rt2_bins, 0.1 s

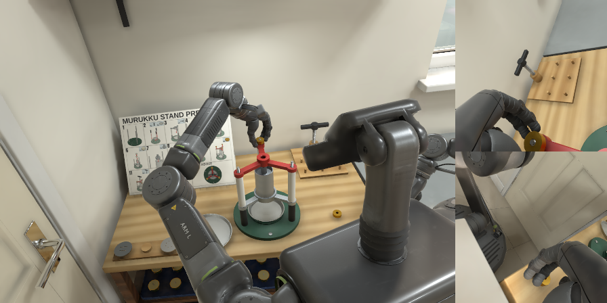R 262 -337 58, 0 0 -100, -18 98 0, 44, tips 15 17 124, 23 76 125, 6 76 125, -10 40 66, -21 39 59. L 584 -47 245, 0 1 -100, -41 91 1, 28, tips 18 -25 124, 24 -68 125, 6 -69 125, -9 -40 61, -21 -40 55. Base. Camera -173 287 794, 78 -23 -58, -36 -93 -11

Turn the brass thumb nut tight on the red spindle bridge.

0 128 128 128 128 128 128 138 128 128 128 128 128 128 128 128 128 128 128 128 128 128 128 128 128 128 128 128 167 176 128 128 128 128 128 128 128 128 128 128 128 128 128 128 128 128 128 128
